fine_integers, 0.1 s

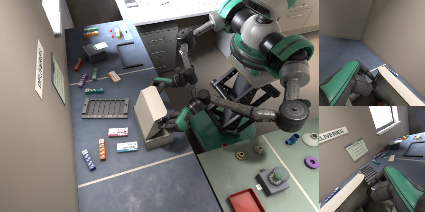R 643 29 147, 80 32 -51, 37 -93 1, 0, tips 15 36 125, 16 54 126, 6 45 62, -10 42 56, -22 42 51. L 652 207 148, 77 -41 -50, -47 -88 0, 0, tips 15 -39 124, 16 -59 126, 6 -45 62, -10 -43 56, -22 -42 51. Base. Camera 861 685 922, -24 -58 -78, -93 38 1
64326,2862,14750,-25325,-4993,-14502,0,1529,3561,12483,1632,5392,12625,642,4520,6243,-993,4240,5609,-2167,4156,5129,65156,20688,14760,24525,-6142,14231,0,1530,-3903,12398,1557,-5864,12632,646,-4481,6240,-1045,-4308,5580,-2220,-4222,5097,0,0,0

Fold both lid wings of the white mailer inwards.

63280,3245,12983,-25502,-5250,-13995,0,1449,4497,12199,1862,4005,12132,644,4439,6296,-1039,4193,5648,-2102,4070,5211,64126,20560,13149,24709,-6248,13782,0,1539,-4547,12194,1744,-4594,12223,640,-4448,6250,-1064,-4337,5554,-2184,-4222,5109,0,-1,2
